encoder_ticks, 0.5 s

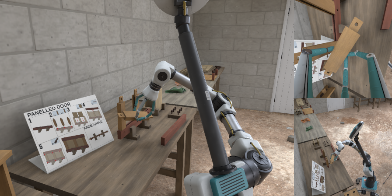R joints 141 27 -72 82 -86 93 56, 714 25 1004, 43 27 -86, -90 0 -44, 36, tips 0 -38 198, 7 16 195, -6 16 195. Torso joints 55. Base. Camera -296 533 1439, 84 -47 -28, -49 -87 0
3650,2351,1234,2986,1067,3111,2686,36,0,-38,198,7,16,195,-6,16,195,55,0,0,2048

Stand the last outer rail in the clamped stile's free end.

3610,2459,1280,3030,1033,3019,2369,20,0,8,183,2,-20,186,-3,-21,185,55,0,0,2048
